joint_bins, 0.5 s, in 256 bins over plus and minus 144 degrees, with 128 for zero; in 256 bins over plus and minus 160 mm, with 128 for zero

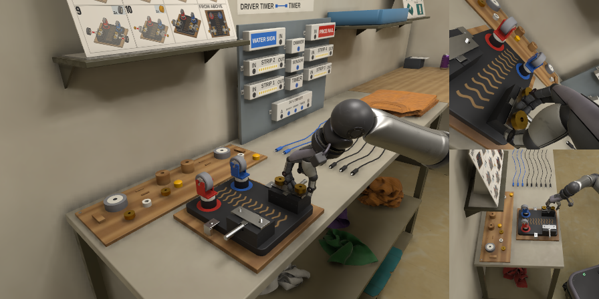R joints 141 113 56 142 -122 -95 56, 350 -332 74, -2 1 -100, 87 -49 -2, 34, tips 13 16 105, 20 63 106, 5 63 105, -8 34 55. Torso joints 703. Base. Camera 247 249 426, 40 -82 -40, -91 -42 -5

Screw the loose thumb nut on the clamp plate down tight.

131 127 127 112 159 131 71 108 128 128 128 128 128 128 128 128 128 128 128 128 128 128 128 128
